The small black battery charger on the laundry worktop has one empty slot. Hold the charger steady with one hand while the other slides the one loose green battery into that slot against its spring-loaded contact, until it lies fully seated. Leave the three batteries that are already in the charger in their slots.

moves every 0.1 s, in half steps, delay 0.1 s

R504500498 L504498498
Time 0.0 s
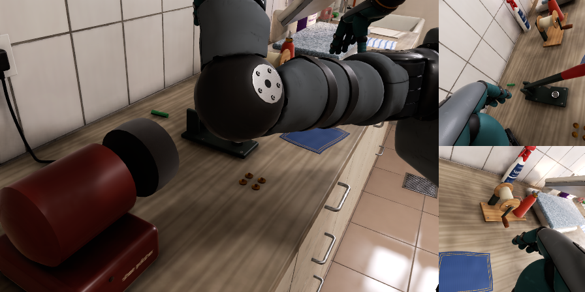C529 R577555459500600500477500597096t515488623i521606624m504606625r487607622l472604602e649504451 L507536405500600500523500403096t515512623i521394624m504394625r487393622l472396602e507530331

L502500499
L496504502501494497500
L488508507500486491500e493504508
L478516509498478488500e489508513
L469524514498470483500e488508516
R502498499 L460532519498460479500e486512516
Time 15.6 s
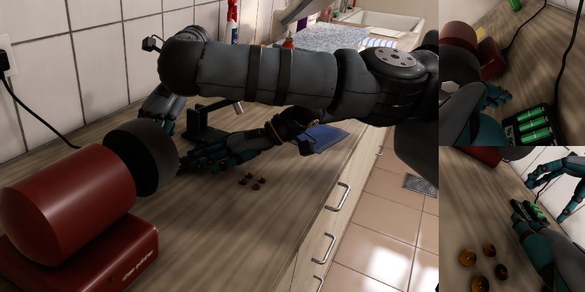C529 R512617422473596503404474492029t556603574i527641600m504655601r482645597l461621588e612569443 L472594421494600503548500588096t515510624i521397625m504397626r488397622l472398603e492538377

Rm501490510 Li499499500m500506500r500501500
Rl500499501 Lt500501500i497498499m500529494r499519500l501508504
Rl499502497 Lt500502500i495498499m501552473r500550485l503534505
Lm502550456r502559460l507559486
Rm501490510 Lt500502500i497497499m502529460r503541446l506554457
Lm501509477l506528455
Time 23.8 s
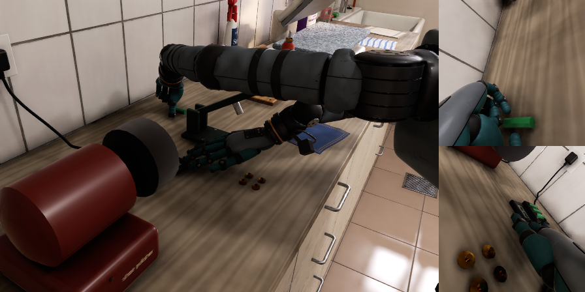C529 R512617422474596503404474492029t556603574i527642599m504653602r482645597l460621588e612569443 L473611494486599500504501400018t517477606i517432607m506457574r490460566l479461560e503548409

Lt500496500i500504501
Rl500502497 Lt500497500i500504501
Rm501491510 Lt500497500i500504501
Li500504501
Lt500497500i500504501
R504506500i500502497m501491509 Lt501497500i501504501
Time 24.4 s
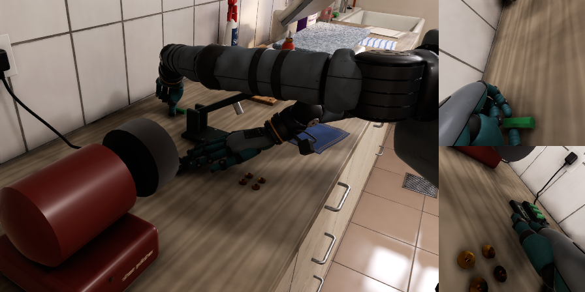C529 R512617422474596503404474492029t556603574i527642599m504653602r482645597l461620588e612569443 L473611494486599500504501400010t517471606i518437607m506457574r490460566l479461560e503548409

Rm501492508 Lt501497500i501504501
Lt500497500i500504501
Rm501492508 Lt500499500i499500500
Ri500502497 Lt500499499i500501499l500500499
L503508494t501497498i501503498m500500497r500500497l500500497
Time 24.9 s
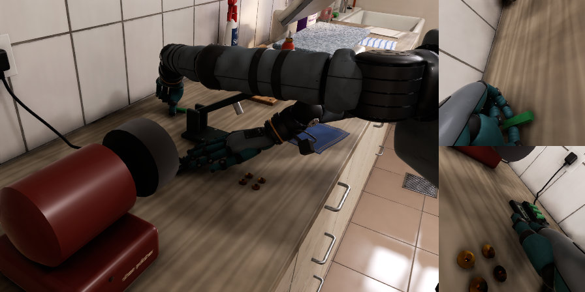C529 R512617422474596503404474492029t556603574i527642600m504653602r482645597l461620588e612569443 L473611493486599500504501400004t517468606i518441607m506457574r490460566l479461560e503548409

Lt501496498i501505498l501500497
Rm501492508 Lm500500497r500500497
Lt500496498i501505499m500500497r500500497l501499498
Lm500500497l501499498
Lt500496499i501505499m500500497r500500497l500500498
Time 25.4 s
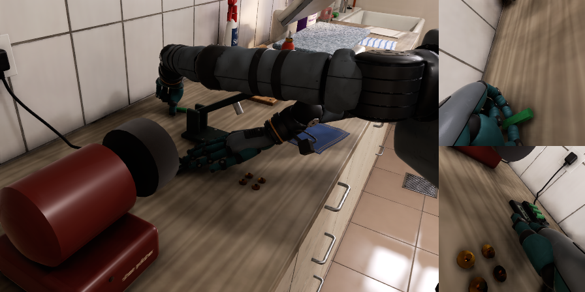C529 R512617422474596503404474492028t556603574i526641600m505653602r482645597l461621588e612569443 L473611493486599500504501400002t518466605i519441606m506456570r490460562l479460556e503549409

L505502493m500500497r500500497l500500498
L505486484497506506500i500506499m500500497l500500498
L506468472495512512500m500500497r500499497l500499498
Rm500492508 L502452453497516515500t500495498i501507497m500500497l500499498
L503450433496518518500
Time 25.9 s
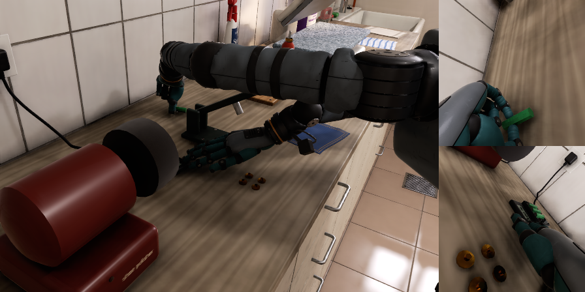C529 R512617422473596503404474492028t556603574i526641600m505653602r482645597l461621588e612569443 L473607490480598499497499400002t518466606i518442608m506456565r490459558l479460553e498544401

Rm500493507 L502458422495518516500i501506497m500499498r500499499l500499499
L502466418496518514500i501507497l500499499
L500474414496516514500m500499499r499499499
L499480412496516514500r499499499
L498486411494516514500
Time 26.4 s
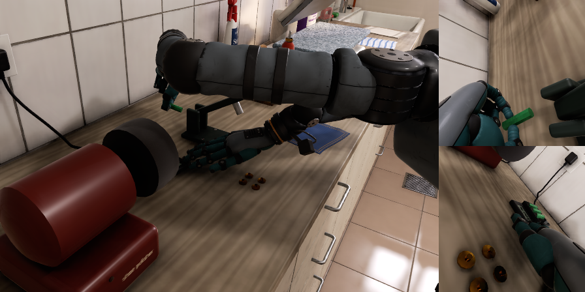C529 R512617422474596503404474492029t556603574i526641600m504653602r482645597l461621588e612569443 L471597468466594501482494402002t518466606i518442608m506455563r490458556l478458551e492540377

L498490411496514514500
R506508499 L498496411496514514500
L497500413494516514500
R504506500 L498506420495516512500
R504506500 L498510428495514512500e523512440
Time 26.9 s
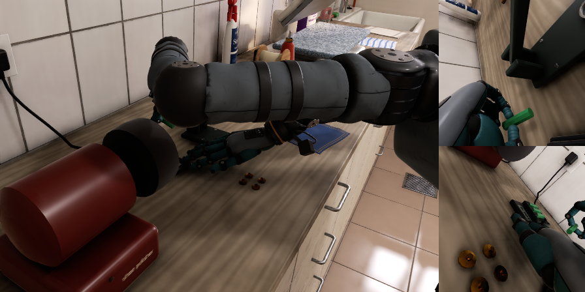C529 R512617422474596503404474492029t556603574i526641600m504654601r482645597l461621588e612569443 L469596444453588504469487406002t518466606i518442608m506455563r490458556l478458551e495542353

Rl500499500 L499510446497512511500t499496498i501506497r500499500
Rm502492508 L502508465497508506500t499498499i501504498
Rl499502497 L502504483497504504500m500500502r500500501l501501501
Rl499504495 L502500495m500501503r500501502l501501502
Rm501492509
